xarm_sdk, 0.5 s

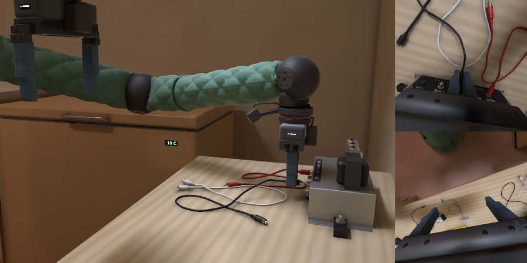R 631 111 246, 0 0 -100, 0 100 0, 110. L 887 482 41, 0 0 -100, -12 99 0, 10. Camera 1046 -326 297, -41 89 -19, 91 42 1
right.set_servo_cartesian([631.5, 111.1, 246.4, -179.9, -0.1, 179.9])
right.set_gripper_position(850)
left.set_servo_cartesian([887.4, 482.0, 41.4, 179.8, 0.1, -173.3])
left.set_gripper_position(78)

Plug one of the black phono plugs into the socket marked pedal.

right.set_servo_cartesian([631.5, 111.3, 246.4, -179.9, -0.2, 179.9])
left.set_servo_cartesian([887.4, 482.1, 41.4, 179.8, 0.1, -173.3])
left.set_gripper_position(0)
